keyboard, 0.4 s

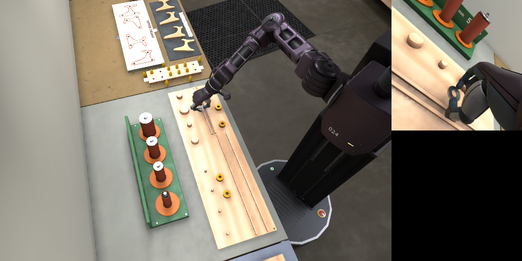R 28 994 724, 0 100 0, -96 0 -27, 12, tips 14 22 91, 14 55 93, 5 37 54, -8 35 48, -18 34 44. Base. Camera 1028, 1 85 52, 100 -1 0

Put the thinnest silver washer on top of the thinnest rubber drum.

> a26 r27 s82 j1 x12 middle 0 1 -1 ring 0 1 -1 little 0 1 -1
